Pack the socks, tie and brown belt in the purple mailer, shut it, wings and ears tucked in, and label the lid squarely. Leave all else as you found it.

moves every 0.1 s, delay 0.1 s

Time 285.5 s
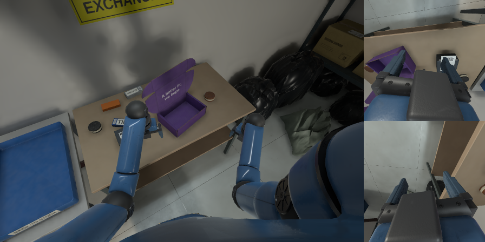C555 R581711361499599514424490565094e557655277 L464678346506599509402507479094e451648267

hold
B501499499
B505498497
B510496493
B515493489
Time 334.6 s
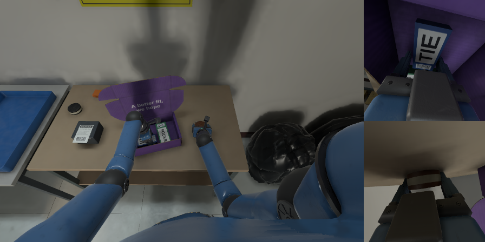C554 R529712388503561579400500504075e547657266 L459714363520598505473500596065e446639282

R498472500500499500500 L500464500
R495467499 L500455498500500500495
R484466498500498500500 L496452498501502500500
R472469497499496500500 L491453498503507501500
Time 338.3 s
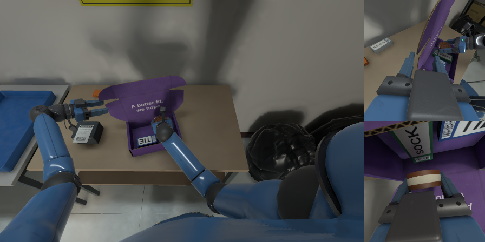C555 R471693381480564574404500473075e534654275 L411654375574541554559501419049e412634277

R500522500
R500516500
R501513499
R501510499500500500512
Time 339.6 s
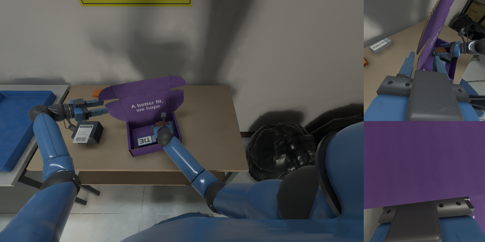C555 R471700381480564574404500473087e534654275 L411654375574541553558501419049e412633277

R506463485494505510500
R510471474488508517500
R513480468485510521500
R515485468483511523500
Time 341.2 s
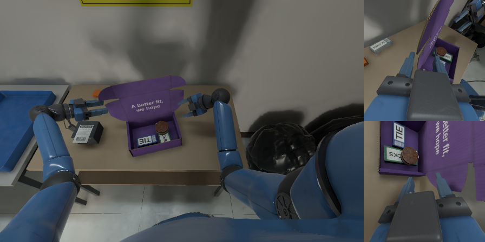C555 R502667383430566526468438572057e548650291 L411654375574541553558501419049e412633277

R521485527475510516500
R515485526475509516500
R500484521475508515500
R485484515475508514500
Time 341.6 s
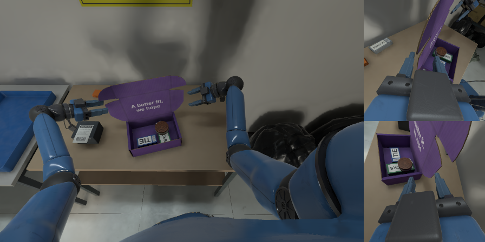C555 R511660395417554514494466594052e554641308 L411654375574541553558501419049e411633277

R479486510480507511497
R481490506486504508500
R489494502493502504500
R496498500498501501500
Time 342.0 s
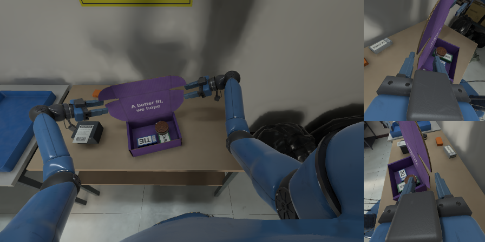C555 R504654400410542507507497600052e553634316 L411654375574541553558501419049e412633277

hold
hold
hold
hold
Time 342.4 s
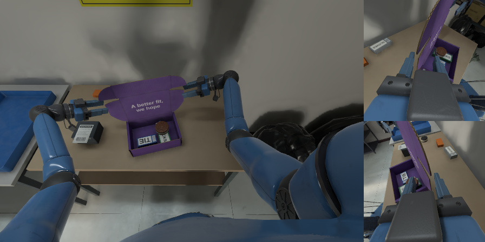C555 R503654401409541507508499600049e552634316 L411654375574541553558501419049e411633277

hold
hold
hold
R493502501500500501497 L507502504500500500497
R485505501 L513506509
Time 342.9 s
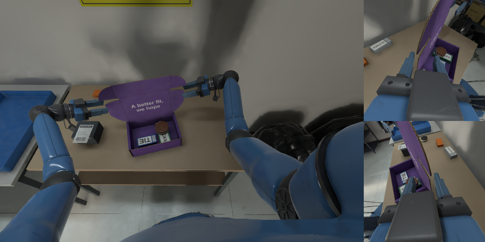C555 R503654401409541507508499600049e552634316 L411654375574541553558501419049e412633277

R479507502499500500500 L518508513500500499500
R477509502 L521509515
R478508502499501501497 L519508513500500500497
R483506501 L515506510
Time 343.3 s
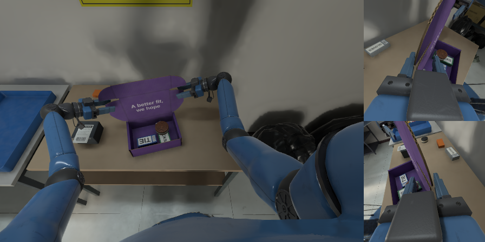C555 R494657401409541507507500600046e549633317 L418657380575540553558500418046e414633280

R491502499500502500497 L509503504500498500497
R498500498500503500500 L504501499500497499500
R501500496500504500497 L502500496500496500497
R500500496500505500500 L502499496500495500500
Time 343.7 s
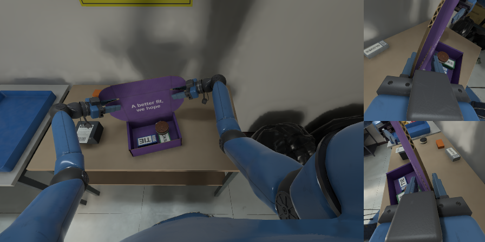C555 R489659401409540509510501599040e547635316 L422659383574540554560500420041e417634280

R500500496500506500497 L503500496500494500497
R499500495500508500500 L503500497500492500500
R498500495500510500497 L504500497500489500497
R497500495500513499500 L505500497500487500500
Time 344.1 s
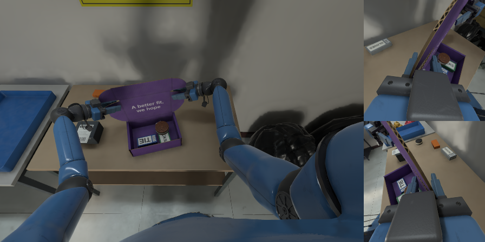C555 R490659400410540518520501598035e547640309 L423659381568540562567500426035e420639274

R496500495500516499497 L506500497500484500497
R495499495501519499500 L507500498499481501500
R495500496501521499497 L506499499499479501497
R495499497500521500500 L505499499500479500500
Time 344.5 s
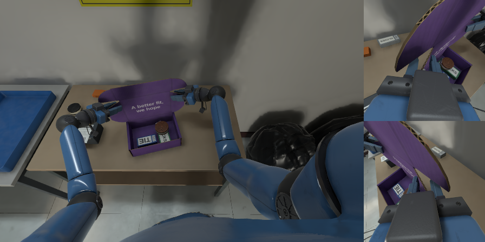C555 R490659398418541539543501590030e546648296 L424659380551541576583499445030e428647264

R496500497500522500497 L504500499501478500497
R496500498500522500500 L504500499500478500500
R496500498500521500497 L504500499500479500497
R496500499500521500500 L503500500500479500500
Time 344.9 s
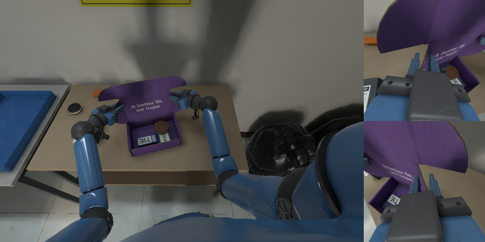C554 R489659397435541564570501571025e543653284 L425659380524541588597500474026e436653254

R496500499500521500497 L503500500500479500497
R497501498501520500500 L503500500501480500500
R497501497501518500497 L504501499501482500497
R498502496501517500500 L504502497501483500500
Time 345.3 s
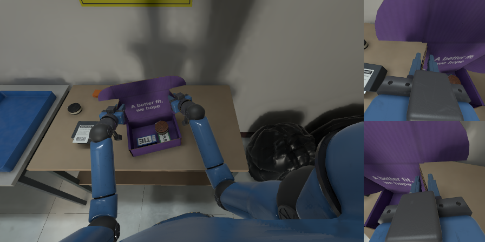C554 R488659396457541581588500547020e541655277 L426659380496541591600500505020e442654250

R499502494501516500497 L504502494501484500497
R500503490502514501500 L505503490502486500500
R501503487503512502497 L505504487503488500497
R502504485503509502500 L505505485504490500500
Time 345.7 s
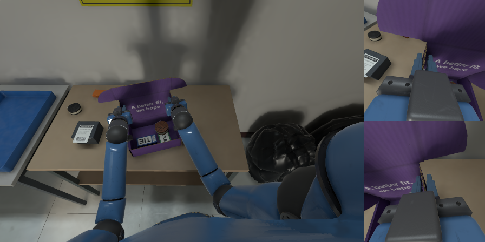C555 R487660393477539589597500525015e540655273 L428660377475539588596500528015e445655247

R503506484503505502497 L506506484504495500497
R504508483503502502500 L506508483503499499500
R505510482503500502497 L506510482503500499497
R505511482503500502500 L505512482504500500500
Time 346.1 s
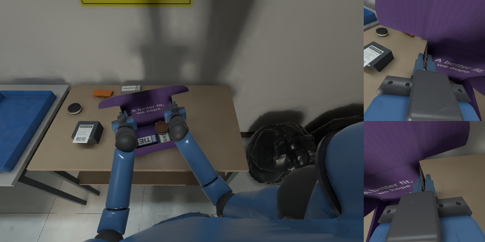C555 R489663386483534593599502517010e543657266 L431663370467535588593497536010e447657240

R505514482503500502500 L505515482504500500500
R505516483502500503500 L505517482504500500500
R505518484502500503500 L504519483503501499500
R505519485502499502500 L504520484503501499500
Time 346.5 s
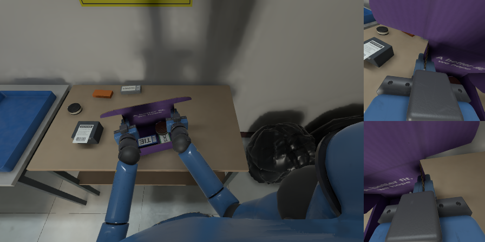C554 R490668379481528594598505518008e548658258 L433668363467528590594496535007e446658230

R505520484502499502500 L504521484503500499500
R505520483502500502500 L504521483503500499500
R505520481502500502500 L504521481503500499500
R506520480502500502500 L505521480502501499500
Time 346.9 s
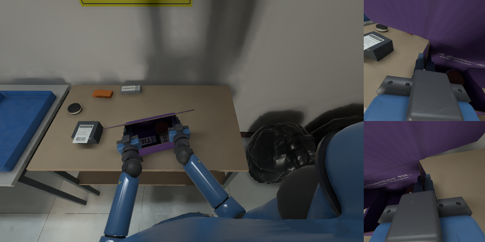C555 R492676372479522595598506520008e552658252 L435676356469521593594493533007e446658222

R506519480501499502500 L505520480502501499500
R505517481501499502500 L505518480502500499500
R505516483501500502500 L505517482502500499500
R505515484501500502500 L504516484502501499500
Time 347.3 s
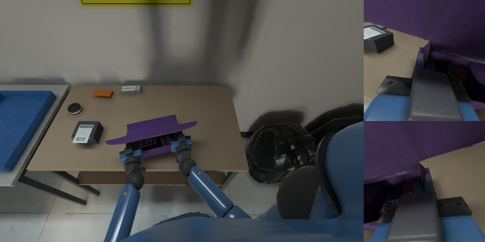C554 R494684364478517596597508521008e557657247 L437683348470517594595492532007e445657215

R504513486501499502500 L503514486
R504511488501499501500 L502512487501500499500
R503507490 L502507489
R502503493499500501517 L501504492500500499517
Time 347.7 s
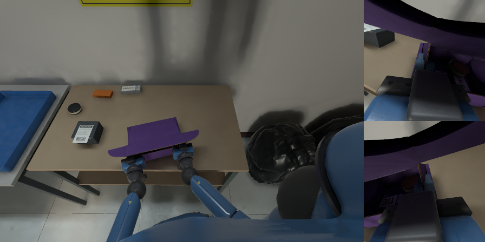C555 R496689358477513596597509522008e560656244 L439689342471514595595491530007e444656211

R502501496
L500502498
hold
L500500499499500500500
